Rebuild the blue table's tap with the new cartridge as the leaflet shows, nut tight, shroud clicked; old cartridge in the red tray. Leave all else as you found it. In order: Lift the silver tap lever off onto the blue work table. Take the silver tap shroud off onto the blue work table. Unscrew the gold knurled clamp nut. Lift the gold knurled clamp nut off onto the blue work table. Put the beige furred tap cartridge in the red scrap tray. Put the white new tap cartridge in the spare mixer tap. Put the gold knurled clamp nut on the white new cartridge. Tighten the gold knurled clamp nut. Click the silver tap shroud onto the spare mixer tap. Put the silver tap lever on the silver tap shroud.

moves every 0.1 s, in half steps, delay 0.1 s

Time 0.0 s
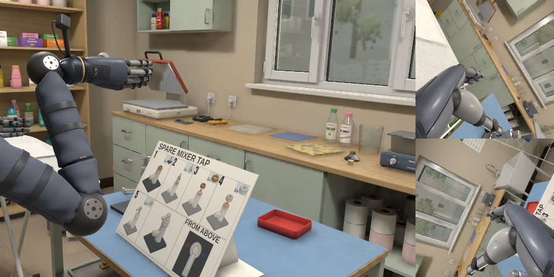C512 R449504506517489598597517485096t515488623i521606624m504606625r487607622l472604602e439578440 L345560580599502515515487402096t515512623i521394624m504394625r487393622l472396602e263598491

hold
L502500500
L508498499502502500500
L520494495504508501500e506504515
L533490491508512503500e510506525
L547486487510516503500e515508534
L558482484515522504500e518510546
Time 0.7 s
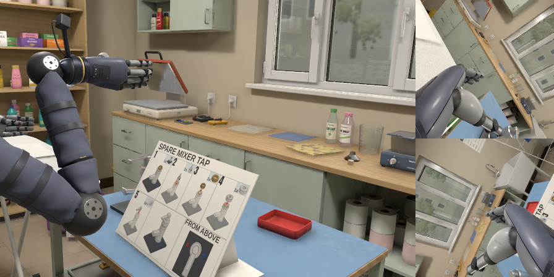C512 R449504506517489598597517485096t515488623i521606624m504606625r487607622l472604602e439578439 L349559579599503510511490401096t515512623i521394624m504394625r487393622l472396602e264599494

L567478477519526505500e524508555
L575474469523530507500e527506563
L582470462529534508500e530504571
L584468454534536509500e533498580
L586466448540538511500e536492586
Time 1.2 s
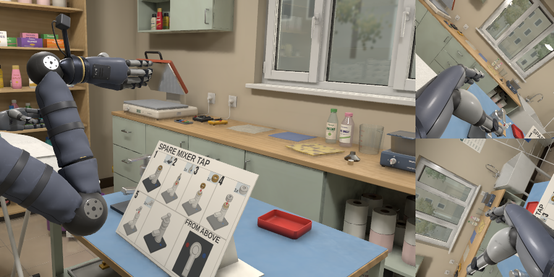C512 R449504506517489598597517484096t515488623i521606624m504606625r487607622l472604602e440578440 L368552571599509486485510402096t515512623i521394624m504394625r487393622l472396602e271601510

L583466440544540512500e541484589
L580468434550542513500e541476593
L573474431557542514500e540468595
L565480430560542514500e538458596
L553488434562540514500e535450594
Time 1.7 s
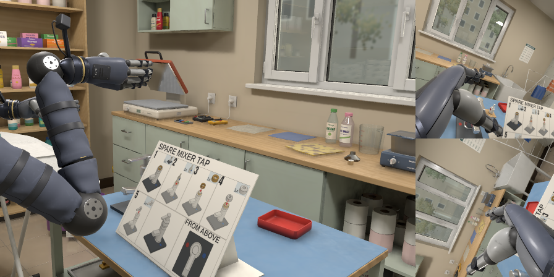C512 R449504506517489598597517484096t515488623i521606624m504606625r487607622l472604602e439578439 L390545553586532460449544426096t515512623i521394624m504394625r487393622l472396602e282597534

L544496441565540515500
L535504449567538515500
L525510462568536513500e521424578
L515516474566536513500e512416573
L507520489565534515500e507412566
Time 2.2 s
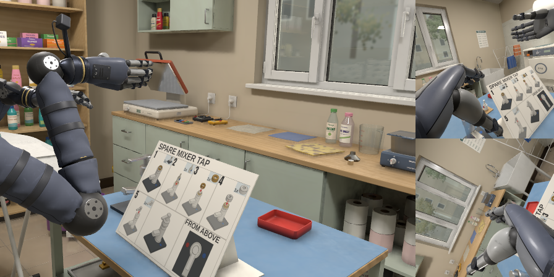C512 R449504506518489598597517484096t515488623i521606624m504606625r487607622l472604602e440578440 L401546539564568464424563484096t515512623i521394624m504394625r487393622l472396602e290581557

L499520504562530514500e503414554
L492520517560528514500e496416545
L486518528557526514500e491418538
L481514537550524513500e484420530
L478512543544522512500e479428521
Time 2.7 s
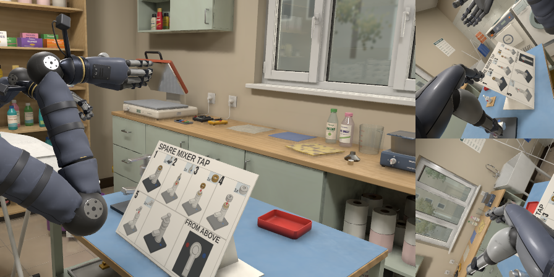C512 R449504506517489598597517484096t515488623i521606624m504606625r487607622l472604602e439578439 L399553542546589494420545539096t515512623i521394624m504394625r487393622l472396602e290558571

L476508546540520511500e478432515
L472504546536518509500e475438510
L470500547532514510500e475448506
L472498544527512508500e474456502
L473498540523512507500e478460499
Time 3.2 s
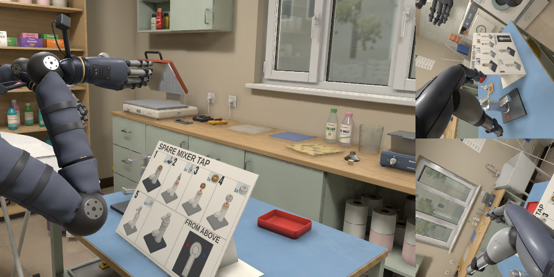C512 R449504506517489598597517485096t515488623i521606624m504606625r487607622l472604602e440578440 L392555555538590520426517565096t515512623i521394624m504394625r487393622l472396602e284540575

L477496536519510505500e482466499
L478496531515506504500e479474497
L481496525511504505500e488480498
L486496518508504503500e490486497
L491498511e492492497
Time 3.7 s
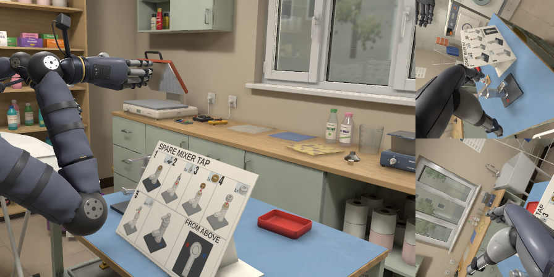C512 R449504506517489598597517485096t515488623i521606624m504606625r487607622l472604602e440579440 L386554565536588531431502572096t515512623i521394624m504394625r487393622l472396602e278532575

L497498505502502502500
hold
hold
hold
hold
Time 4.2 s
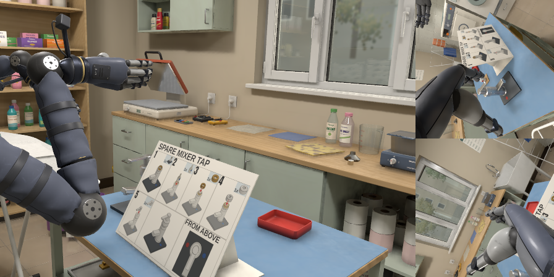C512 R449504506517489598597517485096t515488623i521606624m504606625r487607622l472604602e439578439 L385553567535588533432500573096t515512623i521394624m504394625r487393622l472396602e278531574

B503500497
B514500487
B529499473
B543498459
R517508506 B551498452
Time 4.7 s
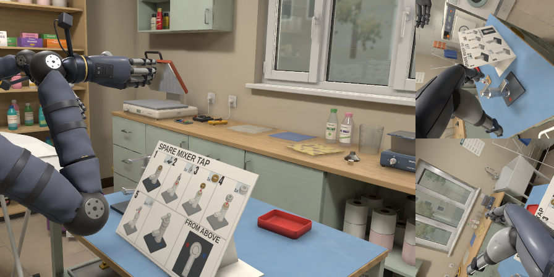C512 R454503504521489597597516481096t515488623i521606624m504606625r487607622l472604602e443578439 L392552567537587532435500576096t515512623i521394624m504394625r487393622l472396602e287531580

L512504502 B554498452
B550498455
B539499463
B525499477
L490496497
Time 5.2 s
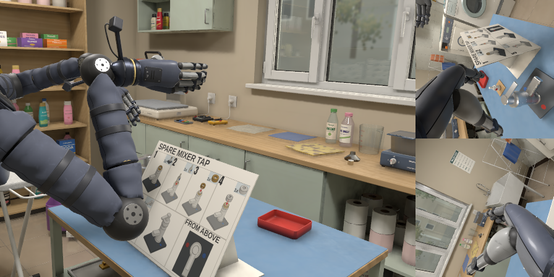C512 R486505500537489592592517465096t515488623i521606624m504606625r487607622l472604602e461578436 L435554572541588525448500586096t515512623i521394624m504394625r487393622l472396602e331531601

R488494500 L488496500
hold
L496498499500500498500
hold
hold
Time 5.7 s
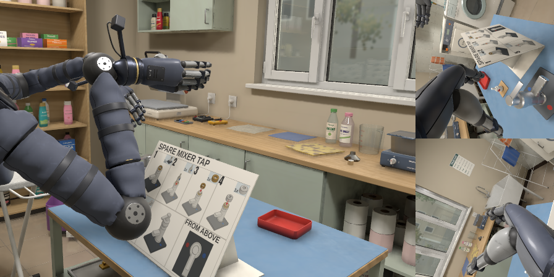C512 R486504499538489592592516464096t515488623i521606624m504606625r487607622l472604602e463578436 L437553572542587525449500586096t515512623i521394624m504394625r487393622l472396602e335531603

hold
hold
hold
hold
hold
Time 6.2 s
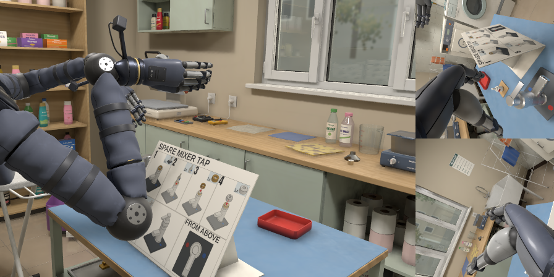C512 R487504499538489592592517464096t515488623i521606624m504606625r487607622l472604602e463578436 L437553572542587524449500586096t515512623i521394624m504394625r487393622l472396602e335531603

Lr500504501
Li501500500m501500500r500524499l501512505
Li502500500m502500500r501558481l504543504
Lr502560455l507563481
Li502500500r503540449l506551456
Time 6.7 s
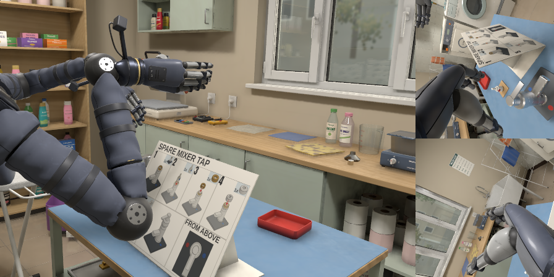C512 R487504499538489592592517464096t515488623i521606624m504606625r487607622l472604602e463578436 L438553572542587524449500586096t515512623i522395624m505394625r487421620l473411608e335531603

Ll503524456
Ll501502474
Ll500500494
L502506500t500495501i500509501m500506500r500499496l500499497
L512526496500498500500t500488501i500515501m500512500l500500498
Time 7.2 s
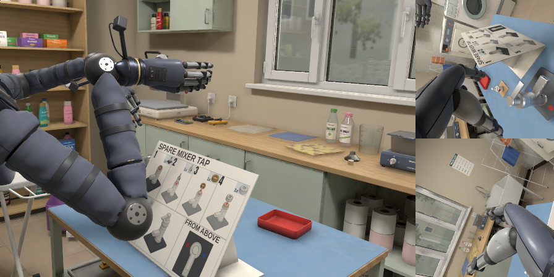C512 R487504499538489592592517464096t515488623i521606624m504606625r487607622l472604602e463578436 L438553572542587524449500586096t515512623i524395624m506394625r490460569l479461562e335531603

L520544495500494502500i500514500m500512500
L522550495498494502500t500487500i500511500m500512500
L520548495498494502500t500487500i500511500m500512500
L516540496t500487500i500506500m500512500
L510528499500496500500t500494500i500505500m500505500
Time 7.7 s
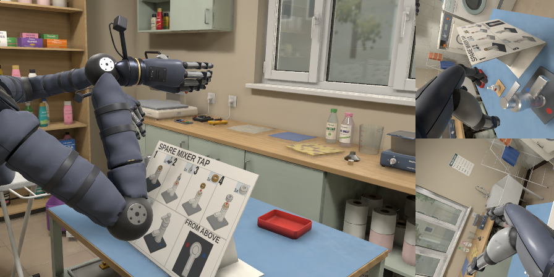C512 R487504499539489592592517463096t515488623i521606624m504606625r487607622l472604602e463578436 L442564571540588525446500584068t515495624i524414625m506411625r490459566l479461560e338535603

L506512499t500496500i500502500m500505500
Lt500495500i500504500m500502500l500500499
Lt500501500i500501500m500501500
Lt500495500i500503500m500503500
L502506502t500501500i500499500m501501500
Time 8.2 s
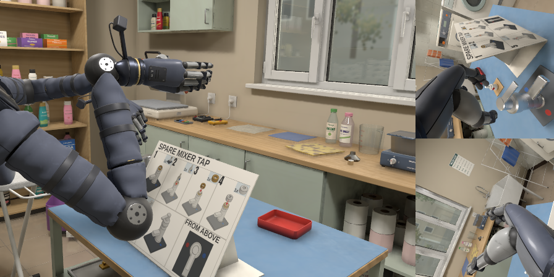C512 R487504499538489592592517464096t515488623i521606624m504606625r487607622l472604602e463578436 L444568571539588526445500583052t515486624i524420625m506419625r490459566l478461559e339536603

L509522505
L516538510500502500500l500500501
L520548513
L522552515
L522546513
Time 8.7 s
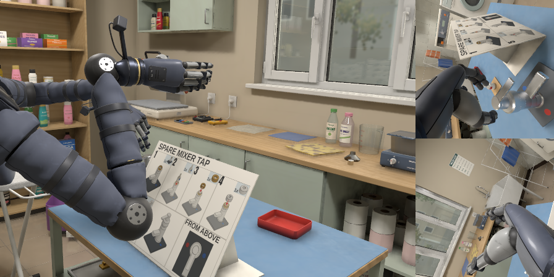C512 R487504499538489592592517464096t515488623i521606624m504606625r487607622l472604602e463578436 L447575573539588526445500584052t515487624i524420625m507420625r490459566l478461560e341539603

L518540512
L513532508
L509524507
L505512503
hold
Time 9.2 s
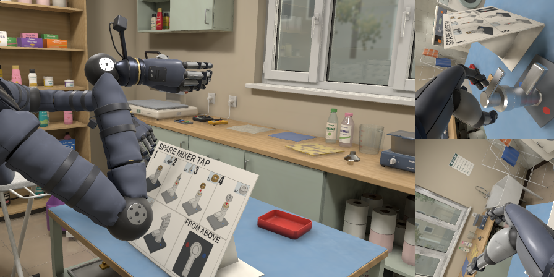C512 R487504499538489592592517464096t515488623i521606624m504606625r487607622l472604602e463578436 L451585576539588526445500584052t515487624i524420625m507420625r490459566l478461560e344543602

hold
Lt500498500i500502500m500502500
Lt500490500i500510500m500510500
Lt500488500i500512500m500512500
Lt500488500i500512500m500512500
Lt500495500i500505500m500506500
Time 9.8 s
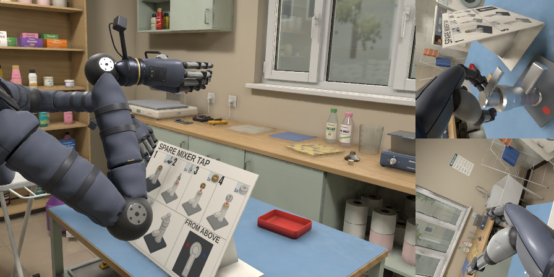C512 R487504499538489592592517464096t515488623i521606624m504606625r487607622l472604602e463578436 L451585576539588526445500584037t515480624i524427625m507428626r490459566l478461560e344543602

Lt500500499i500501500m499502500
Lt501483495i499508498m499509496r500500498l501500498
Lt503468488i498515495m499516493r500500497
Lt504463484i498519493m499519491l501499497
L500484500t504465486i498517494m499518492r500500497l501500497e502490502
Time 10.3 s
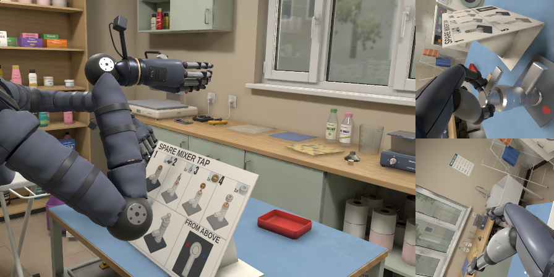C512 R487504499538489592592517464096t515488623i521606624m504606625r487607622l472604602e463578436 L451585576539588526445500584027t515474624i524433625m506432625r490459564l479461559e344543602

L500462500i497518494m499519492r500500497e503480504
L500446502t503467487m500518492l500500498
L499446506t503470489i497516495m500516493r500500497l500500498
L499460520t502474491i498514496m501514494l500500498
L499480538t501478493i499511497m500512496r500499497l500499498
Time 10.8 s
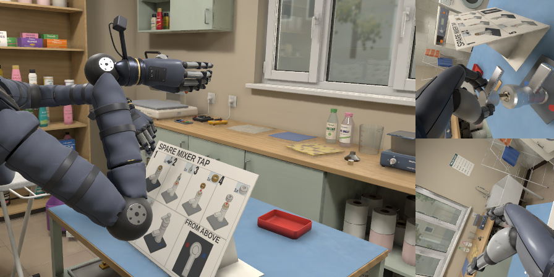C512 R487504499538489592592517464096t515488623i521606624m504606625r487607622l472604602e463578436 L451576576539588526445500584026t515474624i523434625m506433625r490460560l479461555e345539602

L498506557t501481494i499510497m500511496l500499498
L497528569t500483496i499509498m500510497r500499498l500499498
L496550575t500484496l500499498
L497564577t501481495m500510496r499499498
L498578571l500499499
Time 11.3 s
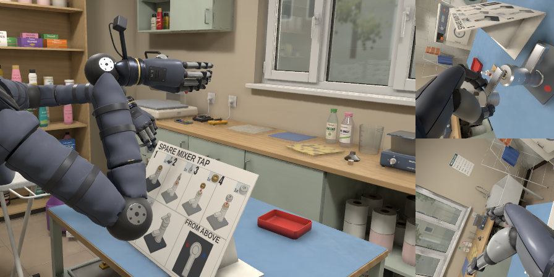C512 R487504499538489592592517464096t515488623i521606624m504606625r487607622l472604602e463578436 L451579592539588526445500584027t515475624i524434625m506433625r491459557l478459552e343541602

L499586563r499499499
L497592551t501480494r500499500e511526494
L498592541t501479494i498509497m500510496
L498588529
L498582516t502478494i498510497m500511496
